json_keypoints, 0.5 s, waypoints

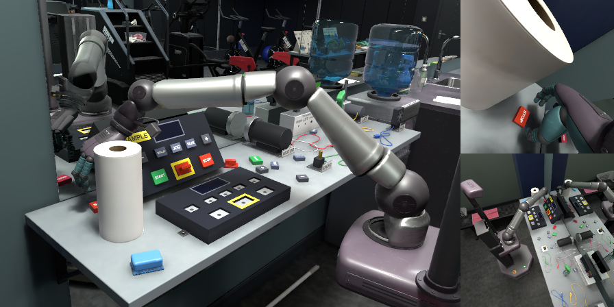R 693 333 73, 16 -6 -99, 34 94 0, 55, tips 15 12 125, 24 82 126, 6 82 126, -10 40 67, -22 39 59. Base. Camera -30 942 514, 48 -80 -36, -85 -53 5
{"arm": {"points": [673.3, 340.2, 190.9, 679.9, 297.6, 72.7, 705.3, 368.3, 72.6], "thumb": [15.2, 11.8, 124.6], "index": [23.7, 82.2, 125.6], "middle": [6.5, 81.7, 125.5], "ring": [-9.7, 40.2, 66.6], "little": [-21.5, 39.3, 59.1]}, "base": [0.0, 0.0, 0.000]}

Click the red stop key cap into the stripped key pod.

{"arm": {"points": [676.0, 343.2, 152.1, 682.5, 300.7, 34.0, 707.9, 371.3, 33.8], "thumb": [15.2, 11.6, 123.8], "index": [23.7, 82.3, 125.7], "middle": [6.4, 81.8, 125.6], "ring": [-9.7, 40.5, 66.0], "little": [-21.2, 38.9, 59.3]}, "base": [-0.1, -0.1, 0.000]}
